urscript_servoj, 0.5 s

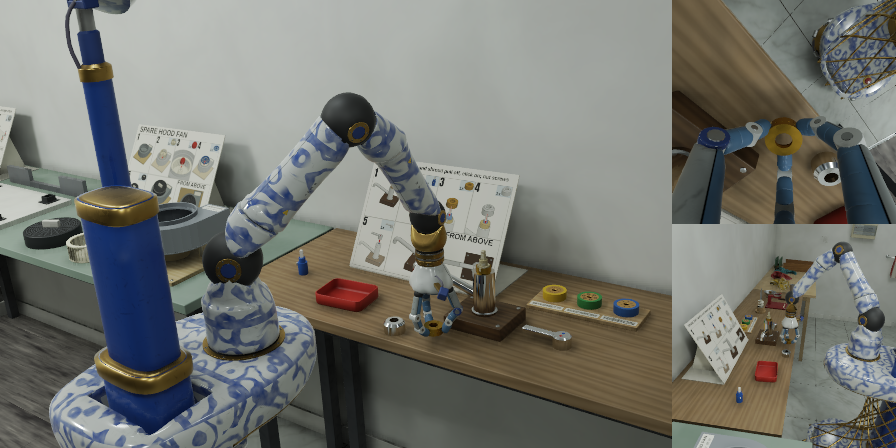R joints 51 39 31 116 -35 35 -107, 432 -179 819, 0 -1 -100, -36 93 0, 33, tips 0 -25 146, 21 11 146, -20 13 145. Torso joints 514. Camera -853 -1123 1659, 69 64 -35, 66 -75 -9
servoj([0.8901, 0.6729, 0.5442, 2.0193, -0.6068, 0.6145, -1.8708])
rq_move(196)
set_thumb([0.000, -0.025, 0.146])
set_index([0.021, 0.011, 0.146])
set_middle([-0.020, 0.013, 0.145])
set_torso([0.514])

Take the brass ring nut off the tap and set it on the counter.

servoj([0.8476, 0.7279, 0.4892, 2.0201, -0.6556, 0.5548, -1.8268])
rq_move(223)
set_thumb([0.000, 0.008, 0.127])
set_index([-0.018, -0.012, 0.116])
set_middle([0.015, -0.012, 0.115])
